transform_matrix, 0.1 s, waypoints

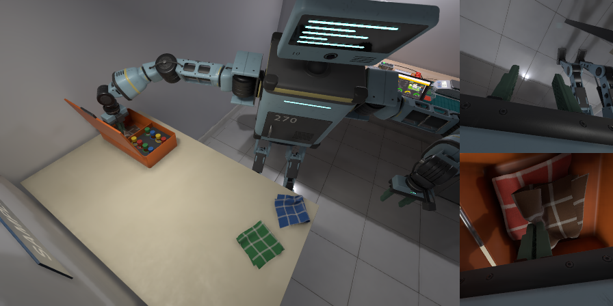R 141 -848 72, -3 0 -100, -93 37 3, 3. L 336 389 150, -6 2 -100, -18 -98 0, 54. Base. Camera 851 -185 831, -66 -8 -74, -19 98 6
right matrix: -0.368 -0.929 -0.034 0.141 -0.930 0.368 0.003 -0.848 0.010 0.032 -0.999 0.072; gripper: 0.003
left matrix: 0.981 -0.181 -0.065 0.336 -0.180 -0.984 0.016 0.389 -0.066 -0.004 -0.998 0.150; gripper: 0.054
base: 0.000 0.000 0.000

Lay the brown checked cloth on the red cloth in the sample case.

right matrix: -0.368 -0.929 -0.038 0.143 -0.930 0.368 0.005 -0.848 0.009 0.038 -0.999 0.067; gripper: 0.000
left matrix: 0.982 -0.173 -0.073 0.336 -0.171 -0.985 0.024 0.389 -0.076 -0.011 -0.997 0.150
base: 0.000 0.000 -0.001
